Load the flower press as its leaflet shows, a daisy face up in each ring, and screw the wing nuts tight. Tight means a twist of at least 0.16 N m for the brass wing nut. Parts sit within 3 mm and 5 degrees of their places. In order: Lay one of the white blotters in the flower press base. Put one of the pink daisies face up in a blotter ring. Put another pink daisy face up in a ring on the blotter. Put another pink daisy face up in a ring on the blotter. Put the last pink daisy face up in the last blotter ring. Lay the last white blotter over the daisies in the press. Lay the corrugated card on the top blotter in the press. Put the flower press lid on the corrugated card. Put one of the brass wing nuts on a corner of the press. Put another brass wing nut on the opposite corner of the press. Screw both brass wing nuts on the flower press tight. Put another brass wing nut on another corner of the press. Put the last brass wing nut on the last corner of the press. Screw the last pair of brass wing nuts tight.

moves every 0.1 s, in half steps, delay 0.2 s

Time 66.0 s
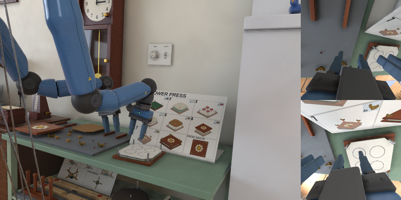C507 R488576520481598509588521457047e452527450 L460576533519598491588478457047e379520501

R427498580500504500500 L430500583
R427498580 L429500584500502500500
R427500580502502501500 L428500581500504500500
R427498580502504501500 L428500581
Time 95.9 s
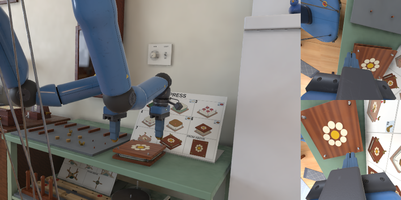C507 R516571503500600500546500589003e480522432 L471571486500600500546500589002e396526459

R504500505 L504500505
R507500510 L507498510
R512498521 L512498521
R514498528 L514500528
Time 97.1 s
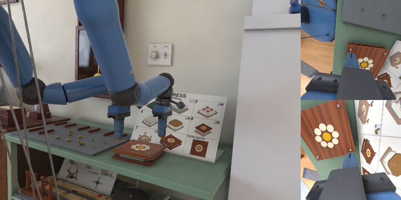C507 R519571510500600500546500589003e484518439 L474570493501600500546500589002e401524463

R500524497 L500524500
R501526498 L501528498
R501524498 L501524498
R500518500 L500516500
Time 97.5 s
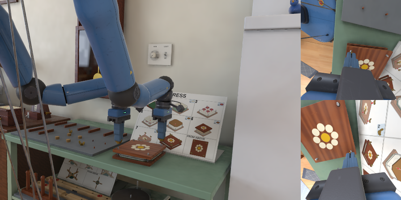C507 R519575510500600500546500589003e483519438 L474575493500600500546500589002e400524462

R498512499 L500512500
R498506499 L500508500
R498504499
L498506499
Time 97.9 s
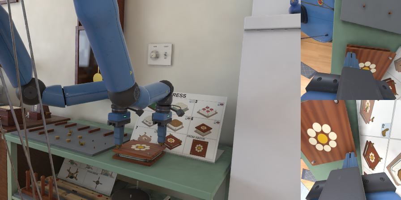C507 R519578510500600500546500589003e483519438 L474578493500600500546500589002e400524462

hold
hold
R498504499500542500500 L500502500500542500500
R498504499500586500500 L500502500500586500500
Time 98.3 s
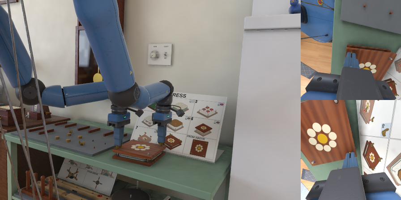C507 R519578510500600500546500589003e483519438 L474578493501600500546500589002e400524462

R498504499500602500500 L500502500500602500500
R498504499499602502500 L500502500500604500500
R500504500499602502500 L502502501502602501500
R500504500500604500500 L502502501502602501500
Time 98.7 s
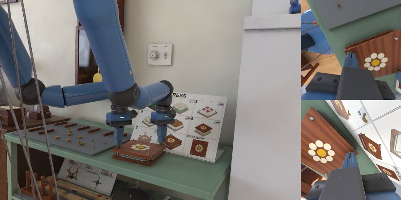C507 R519578510501600500588499547003e483519438 L474578493501600500589499546002e400524462

R500504500500604500500 L502502501500604500500
R500504500500604500500 L502502501500604500500
R500504500500604500500 L502502501501604498500
R500504500502602501500 L502502501501602498500
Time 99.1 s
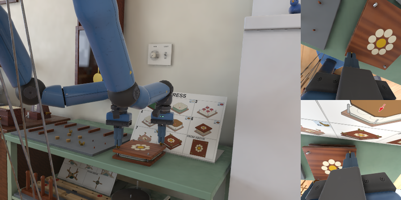C507 R519579510500600500592500462003e483519438 L474579493500600500592500461002e400524462

R500504500502602501500 L502502501502602501500
R500504500500604500500 L502502501503604500500
R500504500500604500500 L502502501501604498500
R500504500500596500500 L502502501500596500500
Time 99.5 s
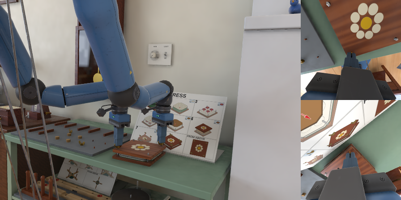C507 R519579510500600500548500412003e483519438 L474579493500600500547500412002e400524462

R500504500500560500500 L502502501500560500500
R500504500500522500500
hold
hold
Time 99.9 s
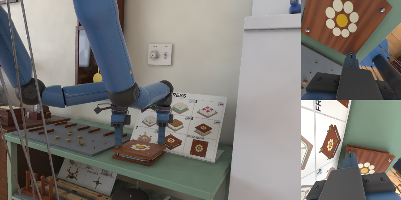C507 R519579510500600500494500400003e483519438 L474579493500600500494500400002e400524462

R502500501 L502500501
hold
hold
L500500500
R500500500
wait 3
R500500500500500500518 L500500500500500500518
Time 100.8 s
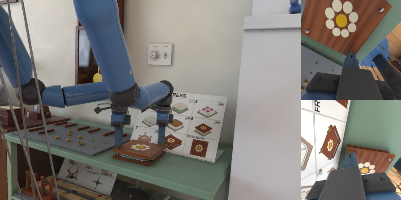C507 R519579510500600500494500400003e483519438 L474579493500600500494500400002e400524462

hold
hold
hold
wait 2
R500496500500496500500 L500496500500496500500
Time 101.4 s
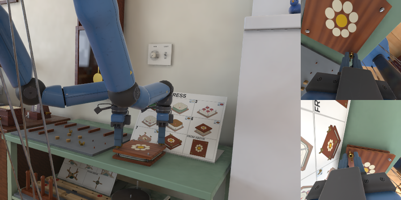C507 R519579510500600500494500400021e483519438 L474579493500600500494500400020e400524462

R501486498500482500500 L501486498500484500500
R500478497500462500500 L501478498500462500500
R500484497500430500500 L501486498500430500500
R500496500500404500500 L500496500500404500500
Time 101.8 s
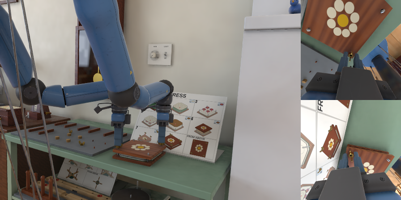C507 R519577510500600500500500400021e483519438 L474577493500600500499500400020e400524462

R500500500500394500500 L500500500500394500500
R500500500500390500500 L500500500500390500500
R500500500500390500500 L500500500498390499500
R500500500500392500500 L500498500500392497500
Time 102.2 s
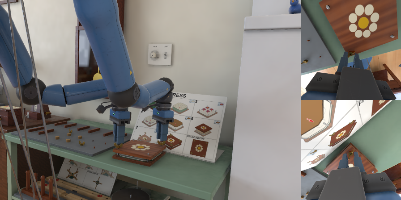C507 R519575510500600500561500421021e483519438 L474576493500600500561500420020e401524462

R500498500498392499500 L498498499500392500500
R498498499498390499500 L498500499500392500500
R498500499500390500500 L500500500500390500500
R500500500500392500500 L500500500500390500500
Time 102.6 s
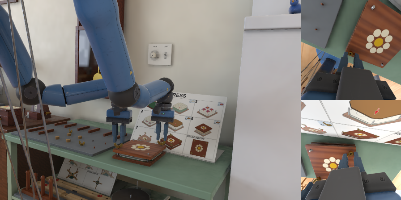C507 R519576510500600500600500492021e483519438 L474575493500600500600500492020e400524462

R500500500500392500500 L500500500500392500500
R500502500500398500500 L500502500500398500500
R500512500500424500500 L500512500500424500500
R500520500500464500500 L500520500500464500500
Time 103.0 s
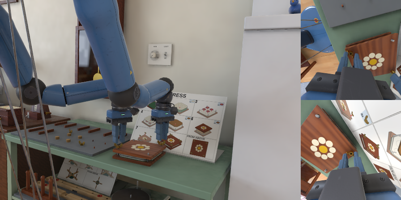C507 R519576510500600500573500569021e483519438 L474576493500600500573500568020e401524462

R500514500500528500500 L500514500500528500500
R500504500500584500500 L500504500501584498500
R500500500500606500500 L498500499501606498500
R498500499500610500497 L498500499500610500497
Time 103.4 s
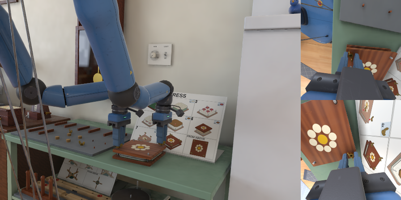C507 R519579510500600500555500584021e483519438 L474579493500600500555500584020e401524462

R498500499500610500496 L500500500499610502509
R498500499500608500509 L500500500499608502500
R498500499500608500500 L500500500500608500500
R498500499500610500500 L500500500501610498500
